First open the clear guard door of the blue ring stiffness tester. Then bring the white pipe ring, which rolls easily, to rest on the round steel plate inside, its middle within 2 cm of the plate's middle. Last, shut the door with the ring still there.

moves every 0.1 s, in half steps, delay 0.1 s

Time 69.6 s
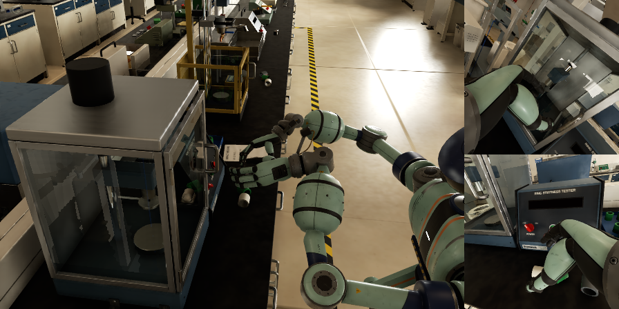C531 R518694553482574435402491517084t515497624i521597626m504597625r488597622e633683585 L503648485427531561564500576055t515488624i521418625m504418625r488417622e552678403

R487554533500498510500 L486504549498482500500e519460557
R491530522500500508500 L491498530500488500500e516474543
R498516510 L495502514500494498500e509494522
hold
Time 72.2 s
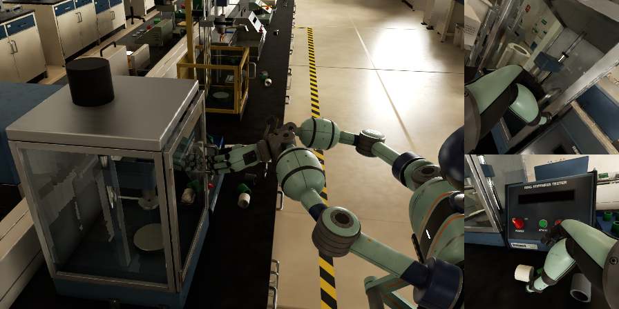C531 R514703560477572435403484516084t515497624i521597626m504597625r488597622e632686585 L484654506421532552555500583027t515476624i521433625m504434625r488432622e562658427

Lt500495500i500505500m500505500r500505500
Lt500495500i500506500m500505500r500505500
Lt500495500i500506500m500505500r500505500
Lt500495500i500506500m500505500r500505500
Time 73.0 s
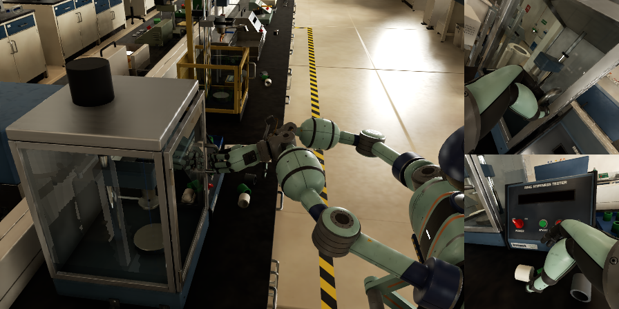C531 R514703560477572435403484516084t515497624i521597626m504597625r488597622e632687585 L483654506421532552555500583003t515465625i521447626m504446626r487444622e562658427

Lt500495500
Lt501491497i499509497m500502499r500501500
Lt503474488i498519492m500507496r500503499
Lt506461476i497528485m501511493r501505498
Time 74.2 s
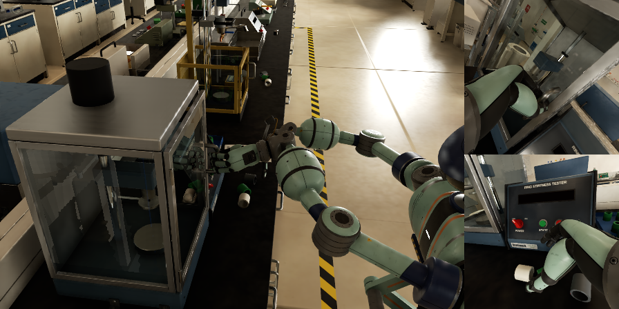C531 R514703560477572435403484516084t515497624i521597626m504597625r488597622e632687585 L483654507421532552555500583000t515458623i521450625m505454623r487445621e562658427

R491528472500498500500t500505500i500496500m500495500r500495500 L533496485500508500500
R490538466t500505500i500496500m500495500r500495500 L545496482500512500500
R488546459502498500500t500504500i500496500m500495500r500495500 L559496477500518500500t506462476e477498439
R488550457t500505500i500496500m500495500r500495500 L569496469500524500500e475494423
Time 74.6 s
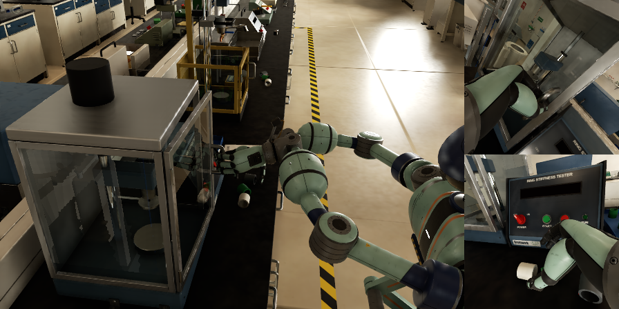C531 R512709556478572435402484515073t515503624i521592626m504591625r488592622e630689584 L489654505424531557560500580000t515458623i521451625m505454623r487445621e559659421

R488548459t500504500i500496500m500495500r500495500 L582496458500530500500i496528484e472504409
R492542464t500504500i500496500m500495500r500495500 L590496448500532498500e474514401
R495530474t500504500i500496500m500495500r500495500 L593494440500534498500e480514399
R499522482t500504500i500496500m500495500r500495500 L589494436500534498500
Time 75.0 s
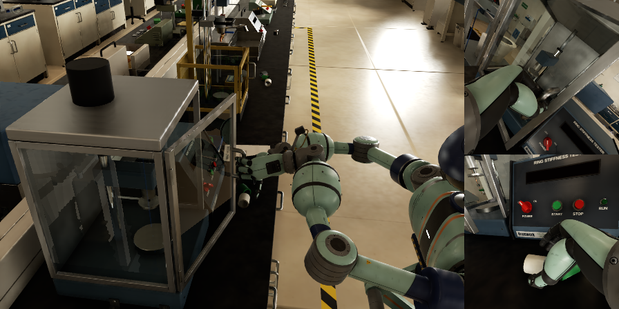C531 R509719548478573435402484515062t515508624i521587626m504584625r488585622e627692582 L505654498437531571575500567000t515457623i522451625m505455623r487446621e554657402

R500508490t500504500i500496500m500495500r500495500 L583494430500534500500t506463477
Rt500504500i500496500m500495500r500495500 L579494425500534500500
Rt500504500i500495500m500495500r500495500 L576494419500534500500
Rt500504500i500495500m500495500r500495500 L572494415500534500500
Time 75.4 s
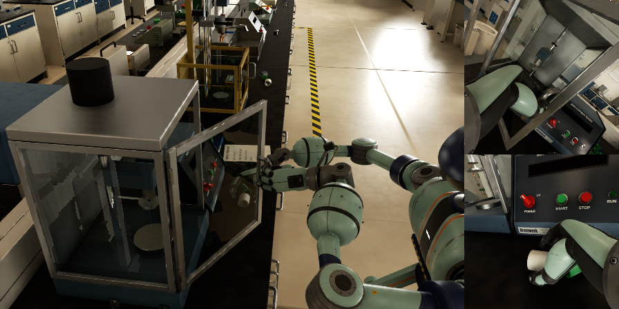C531 R508722545478573435402484515052t515513624i521582626m504578625r488579622e626694582 L523654485455531584588500547000t515457622i522451625m505455623r487446621e552661381

Rt500504500i500495500m500495500r500495500 L564494411500534500500r501506497
Rt500504500i500495500m500495500r500495500 L558494406500534500500i496529483
Rt500504500i500494500m500495500r500495500 L552494402500534500500e558536360
Rt500504500i500494500m500495500r500495500 L546494400500534500500e576532357
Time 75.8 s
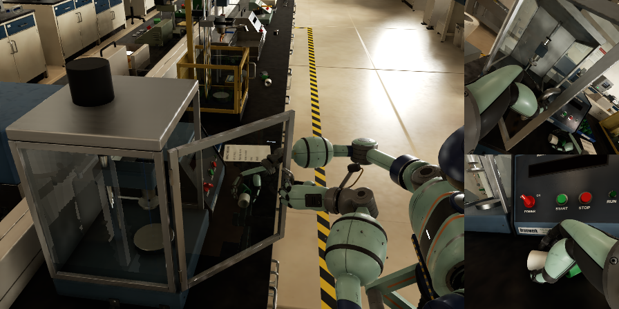C531 R508722546478573435402484515041t515517624i521576626m504572625r488573622e626694582 L537654468476531592597500525000t515457622i522451625m505455623r488446621e557667356

R502498498t499500500i500494500m499500500r500495500 L541494398498534500500e594526360
Ri500494500r500495500 L535496397498534498500
Ri500494500m500501500r500495500 L527496399498534498500
Rt501507499i500498499m501497499r500497500 L520496403500532500500
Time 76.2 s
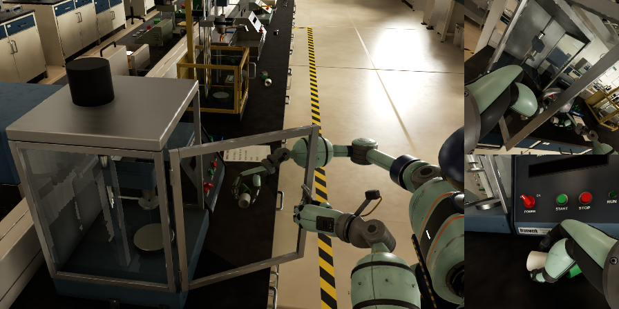C531 R508722545478573435402484515037t515517625i521569626m504570626r488567622e626694582 L545654448499532595600500501000t515456622i521451625m505455623r488446621e576672327

Rt501516497i500495498m501495499 L514496405500530500500t507464478e591526436
Rt502524495i500491497m500493498r500497499 L508496406500530500500e570532457
Ri500489497e478512489 L504496410500530500500e549530474
R504498500i500488497m500493498r500496499 L500496416500530500500
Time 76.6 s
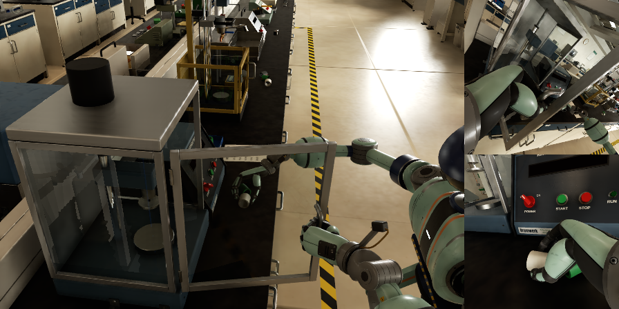C531 R508722545478573435402484515034t516520624i521568625m504569625r488565622e626694582 L548654427519532593598499480000t515456622i521451625m505455623r488446621e598676311

Rt500521495 L499496428500526500500
Ri499488497 L500498448500518502500
L503496470500512502500
L507496488
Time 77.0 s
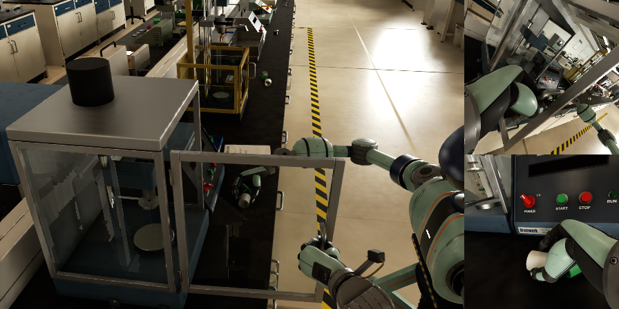C531 R508723545478573435402484515033t516520624i521568625m504568625r487565622e626694582 L547654412534531589593500464000t515456622i521451625m505455623r488448620e607678307

hold
L506500500i496529483r500500501
hold
Lr500501500
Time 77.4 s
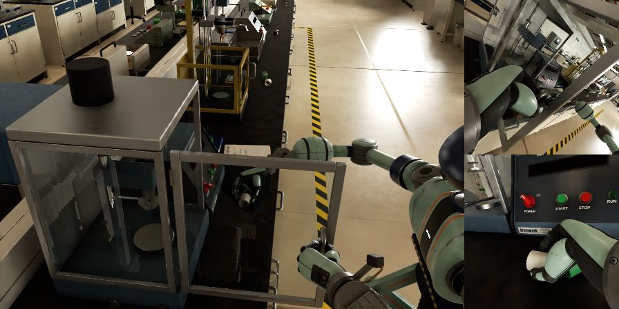C531 R508722545478573435402484515033t516520624i521568625m504568625r487564622e626694582 L547653411536531588592500462000t515456622i521451625m505454623r488451619e607678307

Rt499521495
R506496498
Lr500501500
hold
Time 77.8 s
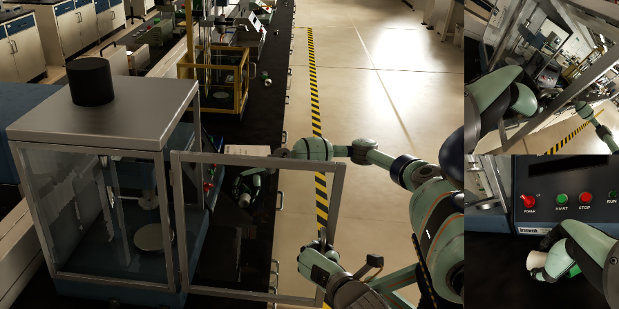C531 R508722545478573435402484515033t516520624i521568625m504568625r487564622e627694582 L547653411536531588592500462000t515456622i522451625m505454623r488451619e607678307

hold
R502482496 Lr500502499
R501468488 Lt507465479
R493452470500500500500t498521495r501496499
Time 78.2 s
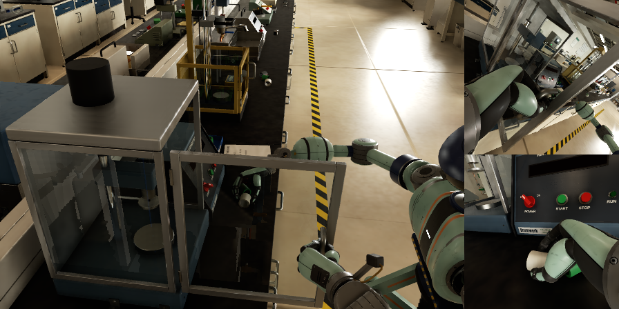C531 R509722545478573435402484515033t516520624i521568625m504568625r487564622e627694582 L547653411536531588592500462000t515456622i522451625m505454623r488452619e607678307

R486448445
R479448421502500498500e441486479 Li496530482
R478454407e435486475 Lr501502499
R476462399502502500500e429492469
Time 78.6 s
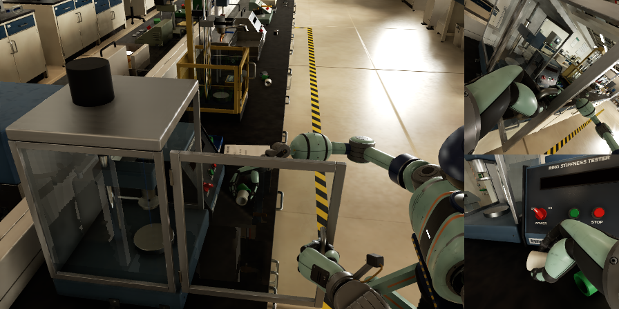C531 R505712535479573435402485515033t515520624i521568625m504568625r488565622e622690581 L547653411536531588592500462000t515456622i522451625m505454623r488452619e607678307

R475468397e426496463
R475472395502504500500
R475474397502504500500
R473474397502506502500
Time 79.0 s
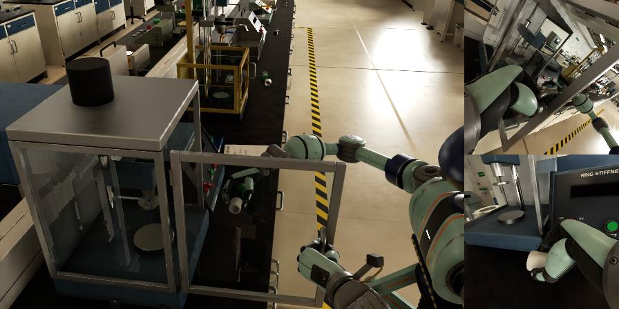C531 R499706514478574436402485516033t515520624i521568625m504568625r488565622e610687576 L547653411536531588592500462000t515456622i521451625m505454623r489452619e607678307

R466474398502508502500 Lt508466479
R460472402502510502500
R452472410502512504500
R437472423502514506500
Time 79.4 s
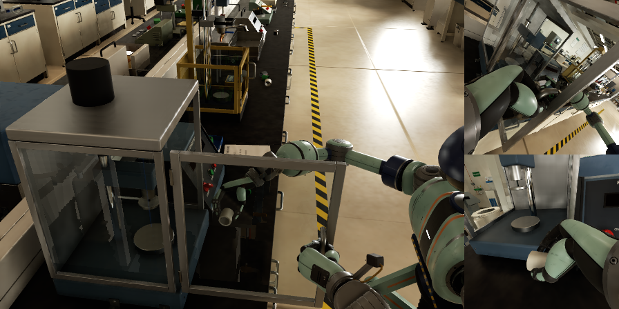C531 R491701494474575439404484521033t515520624i521568625m504568625r488565622e596686565 L547653411536531588592500462000t515456622i521451625m505454623r489452619e607678307

R423474437502518506500
R412476452504520508500
R407480466504520508500 Lr500502499
R405488476502518508500
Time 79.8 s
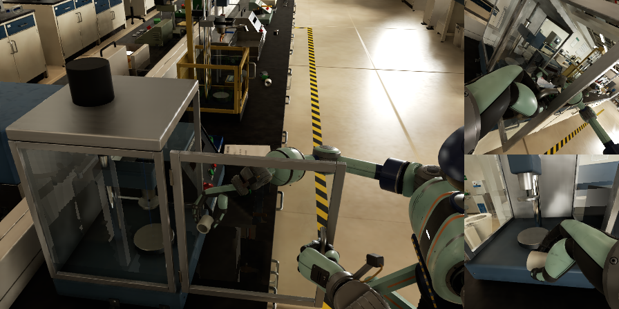C531 R475696480465574443407480532033t515520624i521568625m504568625r488565622e581684549 L547653411536531588592500462000t515456622i521451625m505454623r489452619e607678307

R409492480502518510500
R421498486502518510500
R436498489502516508500
R450498494502514506500
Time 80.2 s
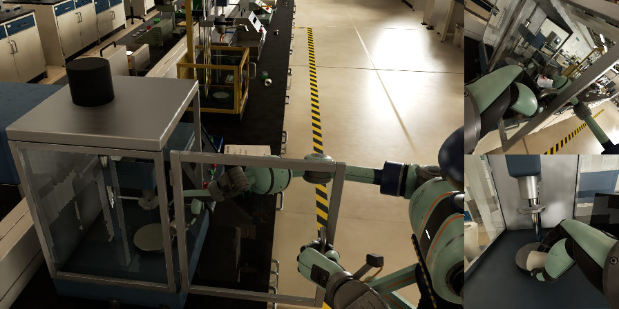C531 R455694476454573449413475543033t515520624i521568625m504568625r488565622e572681530 L547653411536531588592500462000t515456622i521451625m505454623r489452619e607678307

R462500496502514506500 Lr500503499
R474502499500512506500
R482502499500510506500 Lt508466480
R490502500500510506500 Lr501503498
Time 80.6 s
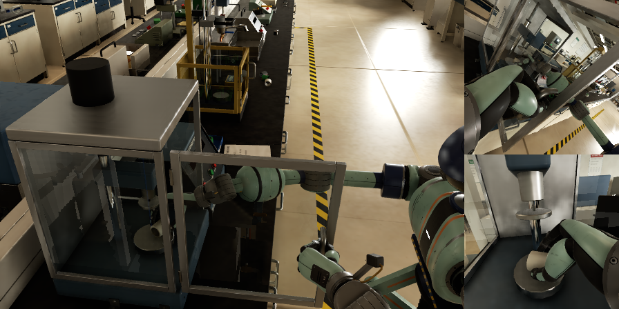C531 R444695474447571454418472550033t515520624i521568625m504568625r488565622e568679516 L547653411536531588592500462000t515456622i521451625m505454623r488453619e607678307

R498502500502510504500
R506500500
hold
Lr500502499
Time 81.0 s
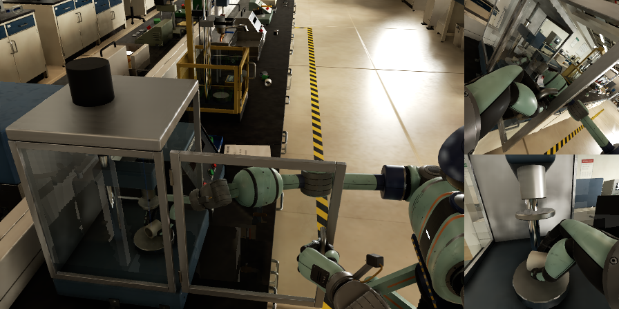C531 R440696474443570457422470555033t515520624i521568625m504568625r488565622e567678510 L547653411536531588592500462000t515456623i521451625m505454623r489453619e607678307

hold
hold
R514502501
R514506501 Lr500503498
R514510501e499500474
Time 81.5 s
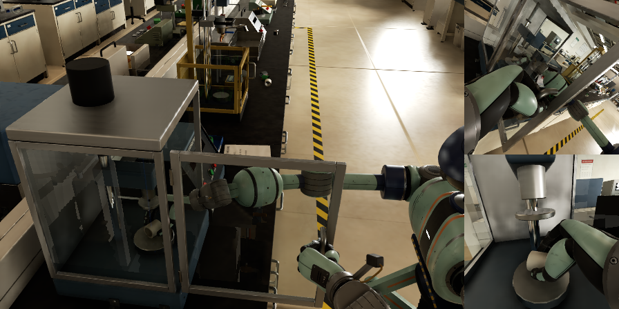C531 R440696475443570458422470555033t515520624i521568625m504568625r488565622e567678510 L547653411536531588592500462000t515456623i521451625m505454623r489453619e607678307

R516510499
R516506501 Lt509467480
R516510501
R514498499500500500500 L504500500
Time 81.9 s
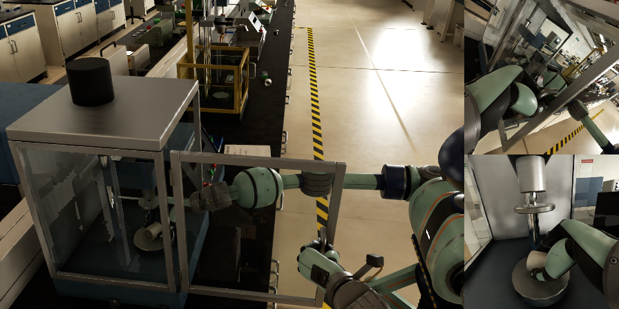C531 R440698475443570458422469555033t515520624i521568625m504568625r488565622e567678511 L547653411536531588592500462000t515456623i521451625m505454623r488453618e606678307

R514496499
Rt498521495i500489497r500495498
R514498501
hold
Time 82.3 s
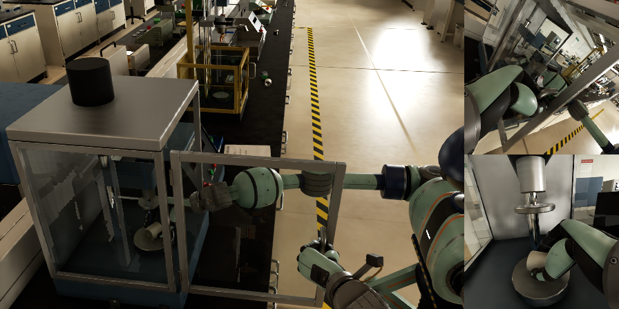C531 R440698474443570458422470555033t515520624i521568625m504568625r487565622e567678510 L547653411536531588592500462000t515456623i521451625m505454623r488453618e606679307

hold
Rt499516497i500492498m500495499r501497499
R514498501t499505499i500497499m500498499r500499500
Rt500499500i500501500m500501500r500501500
hold
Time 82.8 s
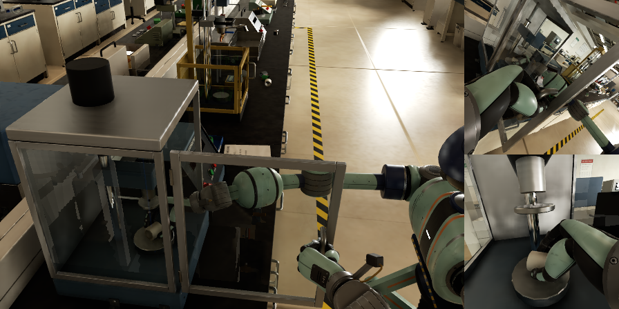C531 R440698475443570458422470555034t515519624i521568625m504568625r488565622e567678510 L547653411536531588592500462000t515456623i521451625m505454623r488453618e606678307

Ri500501500m500501500r500501500
Rt500500499i500501500m500501500r500501500
Rt500498500i500503500m500503500r500503500 Li496531481
Rt500494500i500508500m500508500r500508500
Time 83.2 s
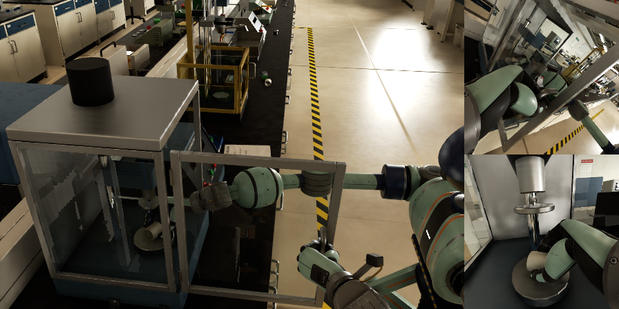C531 R440698475443570458422470555038t515517624i521570625m504570625r487567622e567678510 L547653411536531588592500462000t515456623i521451625m505454623r488453618e606679307

Rt500492500i500511500m500511500r500513500
Rt500495500i500509500r500513500 Lr501503498
Rt500499500
hold
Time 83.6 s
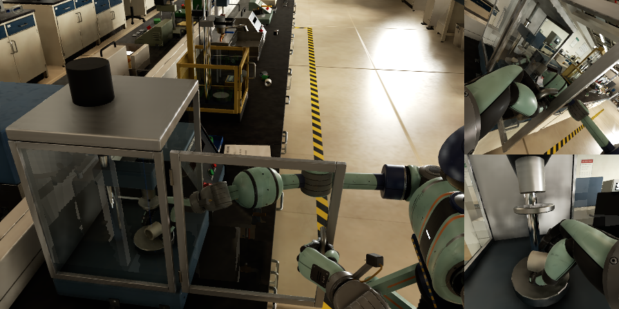C531 R440698475443570458422470555055t515510624i521581625m504581625r487581622e567678510 L547653411536531588592500462000t515456623i521451625m505455623r489453618e606679307

hold
R518492503t500501500
R524488507
R532482511500498500500
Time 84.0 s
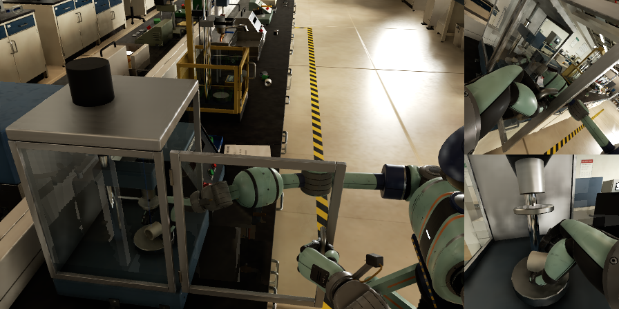C531 R441697475443570458422469555055t515512624i521581625m504582625r487582622e567678511 L547653411536531588592500462000t515456623i521451625m505455623r489453618e606679307

R539478514
R551476516500496498500
R561476515500494496500
R578484511500492496500
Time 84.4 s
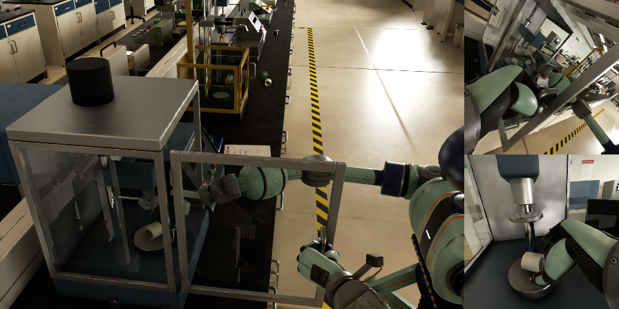C531 R449693478444570457421470553055t515512624i521582625m504582625r487582622e569677523 L547653411536531588592500462000t515456623i521451625m505455623r489453618e606679307

R594492508502490494500
R604506511502490494500
R605514515500490494500
R603520525500490496500
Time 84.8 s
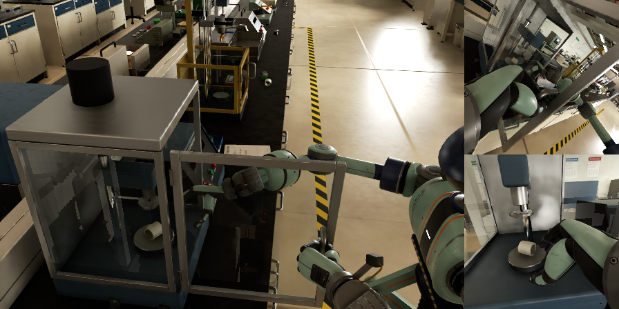C531 R467692480448572454417471548055t515512624i521582625m504582625r487582622e576678541 L547653411536531588592500462000t515456623i521451625m505455623r489453618e606679307

R598518536500492496500
R590512552
R583508564500496498500
R575504575498498500500
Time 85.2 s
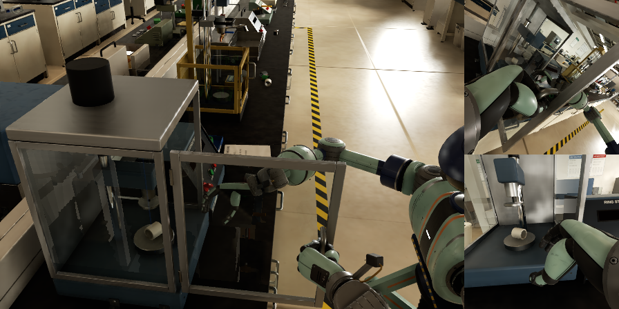C531 R487695489451573453415472545055t515512624i521582625m504582625r487582622e588680558 L547653411537531588592500462000t515456623i521451625m505455623r489453618e606679307

R568500585
R560498591498500502500
R556498591498502502500
R552500592498504502500
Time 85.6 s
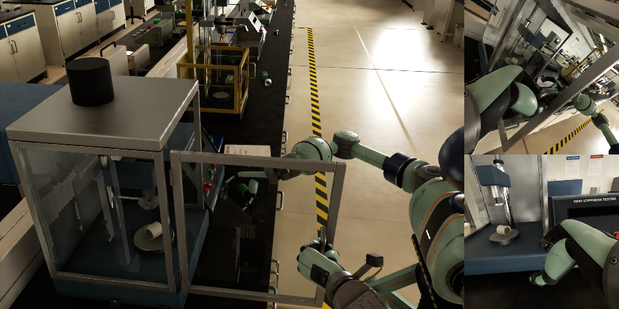C531 R500695507450572452415471545055t515512624i521582625m504582625r487582622e605681573 L547653411536531588592500462000t515456623i521451625m505455623r489453618e606679307

R550502592500504502500
R546506586500502504500
R539508576498502504500 Lt510467480
R530508555498502502500
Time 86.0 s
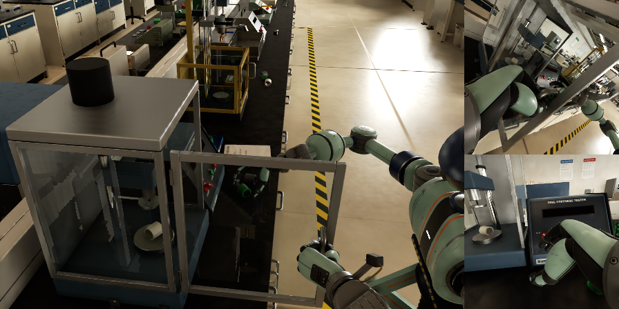C531 R509696525447570453417469547055t515512624i521582625m504582625r487582622e623681582 L547653411536531588592500462000t515456623i521451625m505455623r489453618e606679307

R520506537
R511502517500502500500
hold
hold
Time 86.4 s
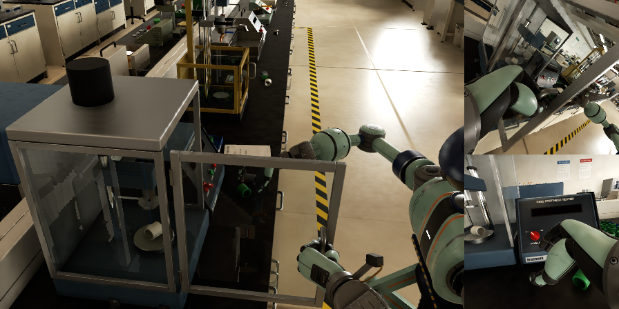C531 R513697532446570453418470549055t515512624i521582625m504582625r487582622e632681585 L547653411536531588592500462000t515456623i521451625m505455623r489453618e606679307

hold
hold
L507498512500496500500
L511500531500490500500
L511500559500480500500
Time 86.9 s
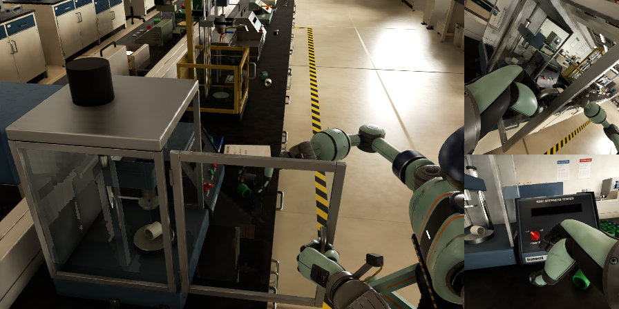C531 R512698532446570453418470549055t515512624i521582625m504582625r487582622e631681585 L547653412536531588593500462000t515456623i521451625m505455623r489453618e606679307

L513500579498474500500
L508500588498470502500e422494537
L504500592500470502500i496531480e408492548
L498500594500470502500e393494565
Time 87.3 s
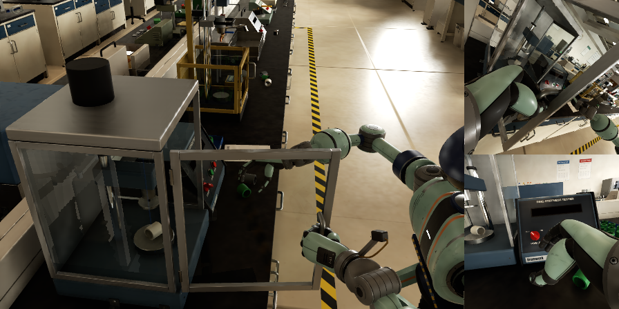C531 R513697532446570453418470549055t515512624i521582625m504582625r487582622e631681585 L549654426521532592597500478000t515456623i521451625m505455623r489453618e598678311

L490500600500468500500e376494591
Re482500495 L481498605500466500500i496531481
L473498607502464500500t510466480
L465496607502464500500
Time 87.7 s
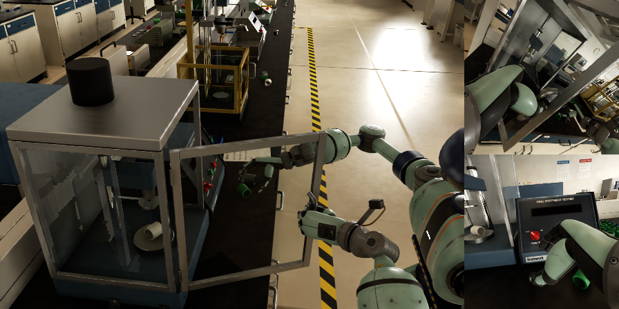C531 R513698532446570453418470549055t515512624i521582625m504582625r487582622e631681585 L546654447500532595600500499000t515456623i521452625m505455623r489454618e576674327

L459496604502464500500t510471484i496528483m500507496r500501499
L452496600500464500500t509474488i497525486m500505498
L446496594500464500500t510470484i496527484m500506497e450482638
L440498589500466500500t510466480i496529482m501507496e466484625
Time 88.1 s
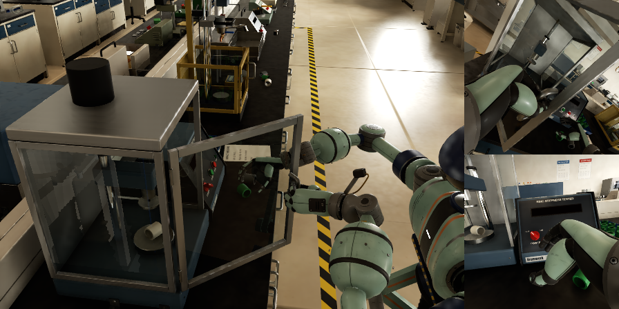C531 R513698532446570453418470549055t515512624i521582625m504582625r487582622e631681585 L537654468477531592597500525000t515457623i521452625m505456622r489454618e556670357

L434498585500466502500t511463478i496530481m500508495e479486619
L428498579500466500500i496531480r500502499e489488616
L423498573500466500500e497490610
L417498568500466500500e503496604
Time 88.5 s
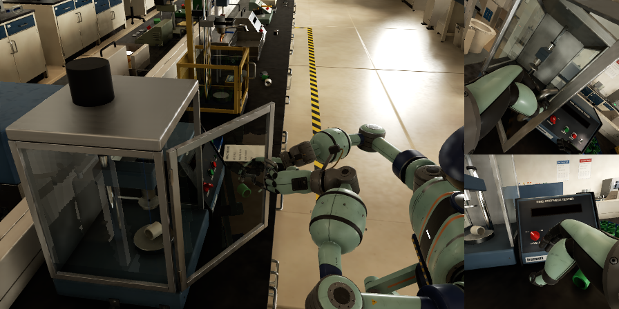C531 R513697532446570453418470549055t515512624i521582625m504582625r487582622e631681585 L522654487454531583588500548000t515457623i521452625m504457622r489454618e551664384

L411500562500466500500e511494607
L412500552500468500500e516498595
L418500542498472500500e522486587
L428502533498478498500e525476573
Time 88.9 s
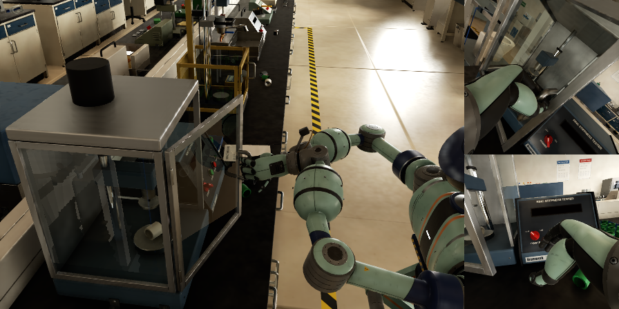C531 R513698532446570453418470549055t515512624i521582625m504582625r487582622e631681585 L503653500434531569572500569000t515457623i521451625m505457622r489454618e554661406

L441502523500482498500e525482563
L451502516500488498500i496533479e522494555
L462502510500492500500
L470502507500494500500i496528484r500503498
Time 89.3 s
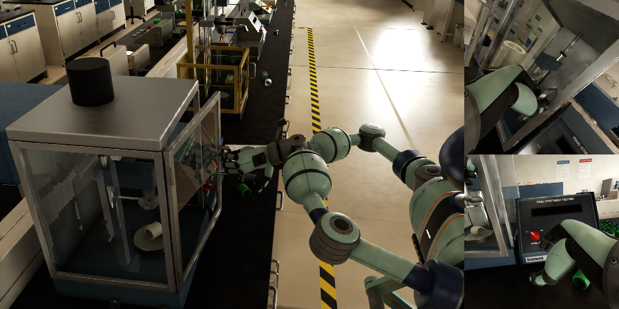C531 R513697532446570453418470549055t515512624i521582625m504582625r487582622e631681585 L490653505424531557560501580000t515457623i521451625m505457622r489454618e559656420

L476502505500496498500i496529483
L482502501500498498500
L488500499500498498500t510464478
L494502498r501503499
